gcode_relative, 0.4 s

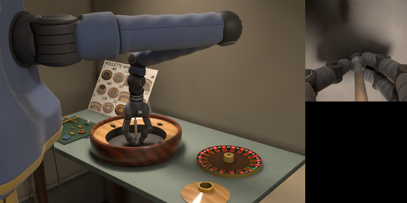R 595 -306 37, -1 3 -100, -38 92 3, 15, tips 0 -19 176, 15 18 177, -15 18 178. Base. Camera -903 -731 716, 93 22 -31, 22 -98 -3

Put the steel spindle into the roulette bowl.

G91 G1 X-2.1 Y-0.7 Z0.7 A-0.1 B0.0 C-40.8 S0.3
